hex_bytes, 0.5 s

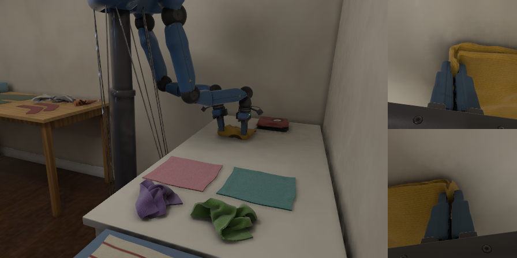R 292 442 1474, 4 100 3, -43 4 -90, 8. L 174 440 1533, 21 98 -5, 43 -5 90, 7. Base. Camera 1287, 1 28 96, 100 -2 0

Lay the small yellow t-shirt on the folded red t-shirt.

7F466E4BBA4A7EE7D3F0E7649874C35CE7FE842F21800800800
